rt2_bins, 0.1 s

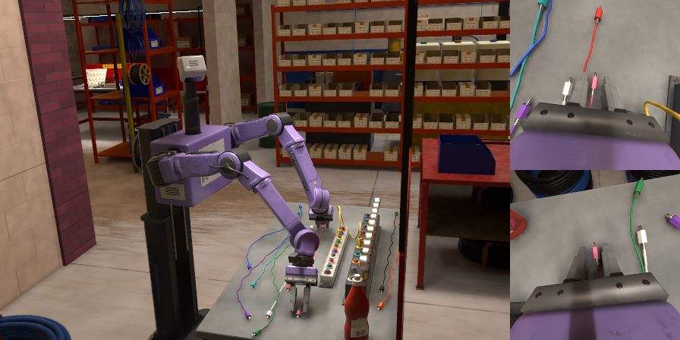R 632 -411 22, 12 -63 -77, -98 -20 0, 27. L 503 228 22, -13 64 -76, 98 20 0, 27. Base. Camera 1113 -1666 859, -42 86 -29, 91 42 -5

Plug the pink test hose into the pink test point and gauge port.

0 128 128 128 128 128 128 181 128 127 127 128 128 128 181 128 128 128
